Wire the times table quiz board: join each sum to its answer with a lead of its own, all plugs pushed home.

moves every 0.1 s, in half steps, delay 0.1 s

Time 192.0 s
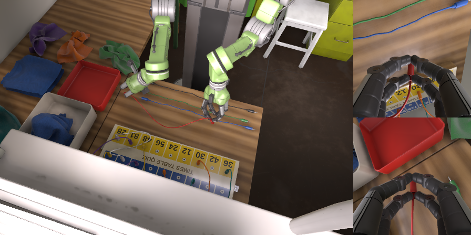C561 R454707399446582519569530566000t518495647i518507647m482512648r482493647e494655464 L545704367505595470581479445000t518503648i518492648m482489646r482507647e589664443

R499456476452536471500 L483466487489488517500
R500458474452536471500 L483466487489488517500
R502460472452538471500 L479464487491488519500
R510460461452538473500 L467466484491488519500
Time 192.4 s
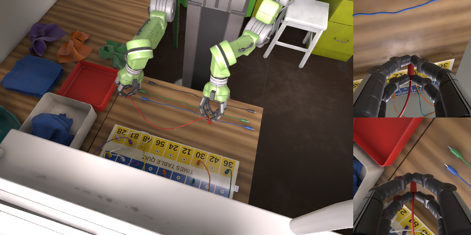C561 R454699394465594503587531538000t518495647i518507647m482511647r482493647e493655466 L542698364497593464587484453000t518503648i518492648m482489646r482507647e589665443

R521462451454536473500 L451468479489488517500
R536468434456534475500 L428472470489488517500
R545472419458532475500 L409476461491488517500
R546478407463528478500 L399486448493490514500
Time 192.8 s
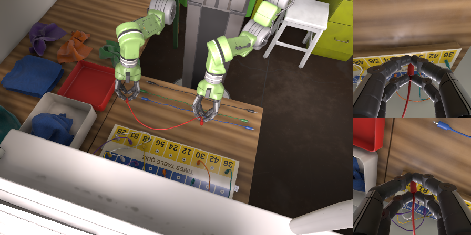C561 R459691382483595475599517500000t518495647i518507647m482511647r482493647e492659466 L531690359489589456593493463000t518503648i518492648m482489646r482507647e585665438

R542486403469522484500 L398498438495492510500
R531498412479514489500 L414514435495496508500
R521506425488508493500 L432528438496498506500
R511512447 L455544451
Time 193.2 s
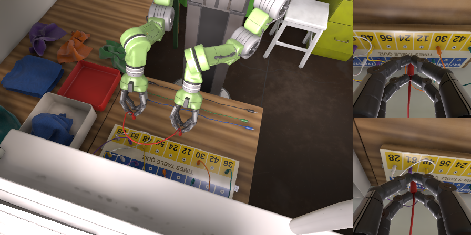C561 R467688362489590457598503481000t518495647i518507647m482511647r482493647e491662458 L511690346485586452595499469000t518503648i518492648m482489646r482507647e572664426

R506516466496500498500 L474554464m500506498
R503516482 L489558481
R502514492 L498554492
R500510498 L502540498498500502500
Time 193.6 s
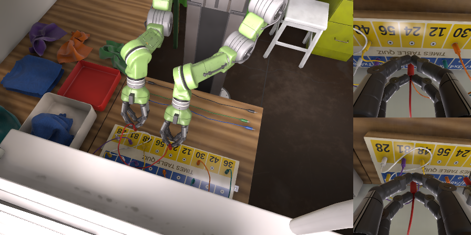C561 R469691353491589455598500480000t518495647i518507647m482511647r482493647e490662453 L503700337485586451595500470000t518503648i518492648m482489646r482507647e567664421

R500508500 L502528500
L502512502
hold
hold
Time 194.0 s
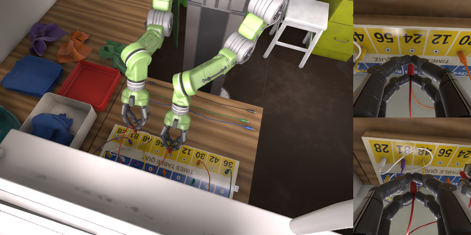C561 R468693353491589455598500480000t518495647i518507647m482511647r482493647e490662452 L503707337484586451595500470000t518503648i518492648m482489647r482507647e567665421

hold
hold
hold
L502498500
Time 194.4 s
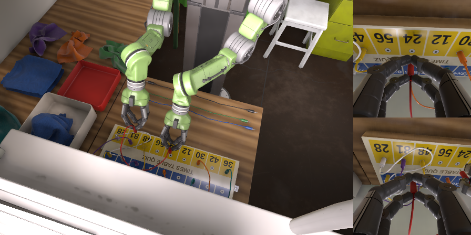C561 R468693353491589454598500480000t518495647i518507647m482511647r482493647e490662452 L503707337484586451595500470000t518503648i518492648m482489647r482507647e568665422

hold
hold
hold
hold
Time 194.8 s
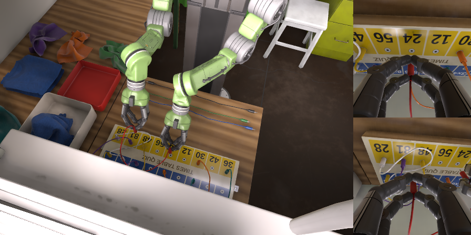C561 R468693353491589454598500480000t518495647i518507647m482511647r482493647e490662452 L503707337484586451595500470000t518503648i518492648m482489647r482507647e568665421

hold
hold
L502504502502500500500
L502510502504500498500
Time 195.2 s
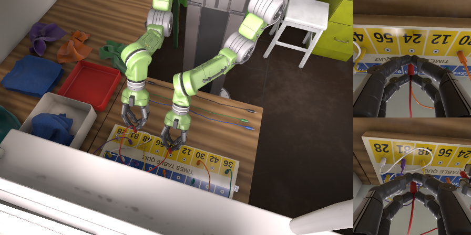C561 R468693353491589454598500480000t518495647i518507647m482511647r482493647e490662452 L503707337484586451595500470000t518503648i518492648m482489647r482507647e568665421

L502516502506502498500
L502520502506502498500
L502520500
L502518500
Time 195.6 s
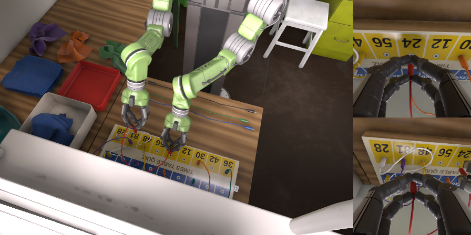C561 R468693353491589454598500480000t518495647i518507647m482511647r482493647e490662452 L504710337485588454595500469000t518503648i518492648m482489647r482507647e567665420

L502514502
L500510502
hold
Lr500494498
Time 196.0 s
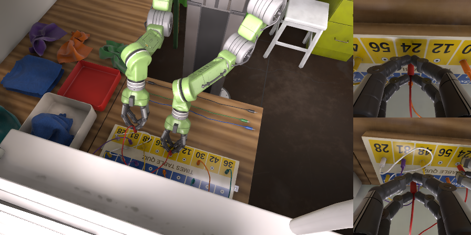C561 R468693353491589454598500480000t518495647i518507647m482511647r482493647e490662452 L504713337485588454595500469000t518503648i518492648m482489646r482507646e567665420

hold
L502502502
hold
L502504504
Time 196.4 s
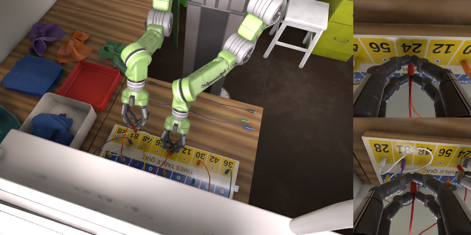C561 R468693353491589454598500480000t518495647i518507647m482511647r482493647e490662452 L503713337485588454595500469000t518503648i518492648m482489646r482507646e567665420

L502508504
L502516504
L504526506
L504532506
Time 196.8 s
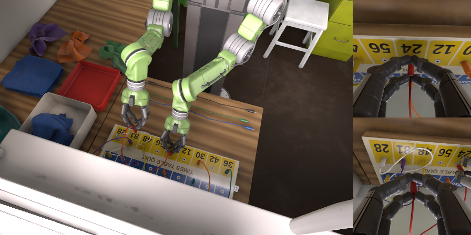C561 R468693353491589454598500480000t518495647i518507647m482511647r482493647e490662452 L503714337485587454595500469000t518503648i518492648m482489646r482507646e567665420

L504536508
L504538508
L504532506
L504528506506500496500
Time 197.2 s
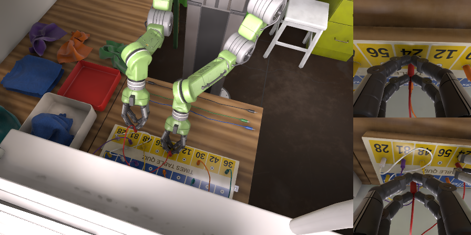C561 R469693353491588454598500480000t518495647i518507647m482511647r482493647e490662452 L503716337484586452595500469000t518503648i518492648m482489646r482507646e568666421

L504516506
L504504504
R500500498 L502496502
L502490500
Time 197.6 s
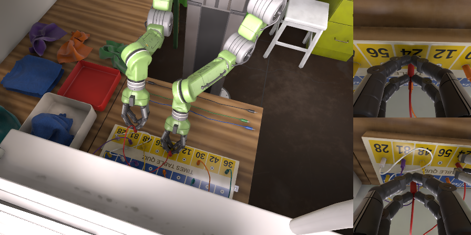C561 R468693353491589454598500480000t518495647i518507647m482511647r482493647e490662452 L503716337485587453595500469000t518503648i518492648m482489646r482507646e567666421

L502490502
hold
hold
hold
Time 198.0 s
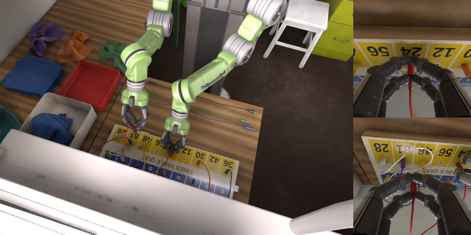C561 R468693352491589455598500480000t518495647i518507647m482511647r482493647e490662452 L504715337486588455595499469000t518503648i518492648m482489647r482506647e567665420

hold
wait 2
Lt500494497i500508496m500504498r500496498
R504498500 Lt500502498i500501498m500499499r500502499
R504498496 Lt500513499i500492499m500493500r500511500
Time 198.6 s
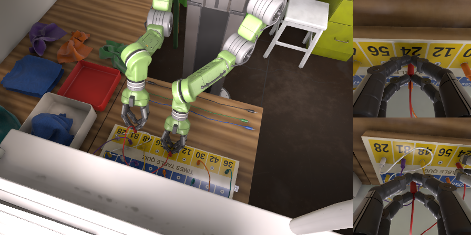C561 R468693352491589454598500480000t518495647i518507647m482511647r482493647e490662452 L504715337486588455595499469000t518503648i518492648m482490646r482506646e567665420

R506498494 L502496500t500517499i500488499m500490500r500515500
R505498492 L502492504m500491501r500513501
R505498492498502500500 L502484508i500493500
R505498492 L505468516
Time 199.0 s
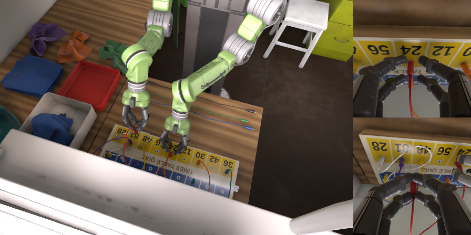C561 R469693351491589455598500480000t518495647i518507647m482511647r482493647e490662451 L504714337486588454595499469021t518519646i518482646m482481646r482518646e567665420

R508498494 L509450521r500501500
R508498494 L514436525
R508498494 L519430521
R509498487 L528436494500502500500
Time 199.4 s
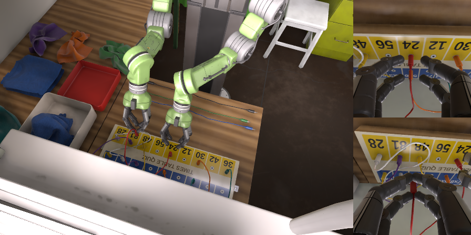C561 R470693349490588454598500479000t518495647i518507647m482511647r482493647e490662450 L505705341485588454595500469025t518521646i518479647m482479647r482521647e568665423

R513498479498502502500 L536452462502506500500
R523498456498506502500 L544470427502508500500
R534498436496508502500 L548482407502510500500
R543498417494510500500 L548486405500508500500
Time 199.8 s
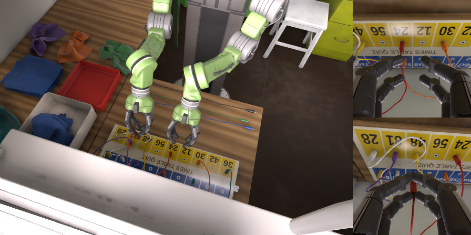C561 R473693344489588454597500477000t518495647i518507647m482511647r482493647e491661446 L512695334483588455594500465025t518521646i518479647m482479647r482521647e569663419

R549506413494512500500 L543488415500508500500
R542522429494510500500 L531490444
R529542452494506502500 L518492469
R517554477496502500500 L509494489498502500500
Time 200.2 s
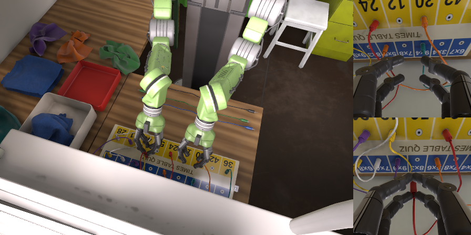C561 R481695327484586452595500470000t518495647i518507647m482511647r482493647e493657433 L520693317481588458592501460025t518521646i518479647m482479647r482521647e569659408

R505554492
R500544500
R500528502
R500512502
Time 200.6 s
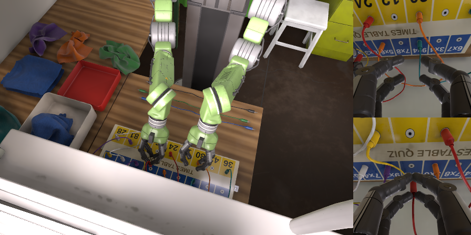C561 R484705323484586451595500469000t518495647i518507647m482511647r482493647e494659431 L521692315480588457591500459025t518521646i518479647m482479647r482521647e569658407

hold
hold
hold
hold
hold
